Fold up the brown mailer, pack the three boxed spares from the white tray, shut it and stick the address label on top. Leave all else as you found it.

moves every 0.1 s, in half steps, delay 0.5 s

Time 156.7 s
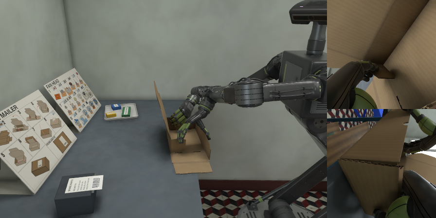C522 R514645563423564499502500400004t515534623i521553624m504555624r487555622l473554609e614619622 L533642507509589455599496512096t515520619i523384619m499385620r487390620l472393600e573573462

R499492502t503528488i498481491m500491496r501494498l501498499
Rt504529487i499481490
hold
R500502500t504531486i499481490m501491495r501494497
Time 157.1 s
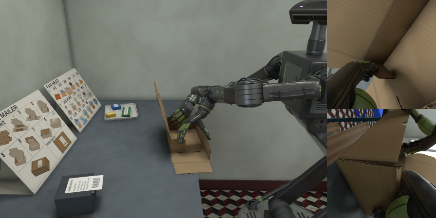C522 R514645563424565499502500400004t516534623i522552625m504553624r487554621l472551609e613619622 L533642507509589455599496512096t515520619i523384619m499386620r487390620l472393600e573573462

R500512500t505532485i500480490
R502520499
R502528499 Lt500501500r501494496l500494496
R502536499i499481490m502491495l502500500 L503508497
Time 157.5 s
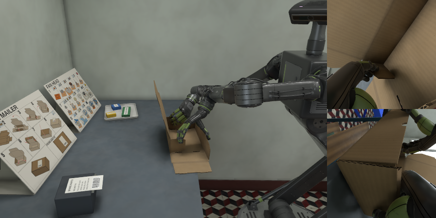C522 R514644563424565499502500400003t515534623i520551624m503553625r487553622l472550609e613619622 L533642507509589455599496512096t515520619i523383618m499385620r487390620l472393600e573573462

R502544501t506534484i500483492m502492496r501496498l502499500 Lt500501499i498503501m503501501
R500546500 Lm504501501r500498499
R500546500 Li498504501m505502501
Li497505502m505503501
